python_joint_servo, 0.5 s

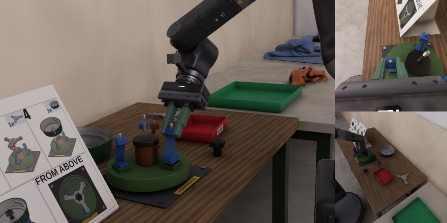R joints 1 28 96 54 59 70, 491 108 132, 15 69 -71, 98 -21 0, 22. Torso joints 418. Base. Camera 174 1063 465, 31 -91 -27, -95 -31 -6
arm.servo_j([0.022, 0.496, 1.683, 0.944, 1.030, 1.224])
arm.gripper.move(0.022)
torso.move(0.418)
base.move(0.000, 0.000, 0.000)

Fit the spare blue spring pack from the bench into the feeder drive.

arm.servo_j([0.028, 0.514, 1.685, 0.957, 1.027, 1.197])
arm.gripper.move(0.000)
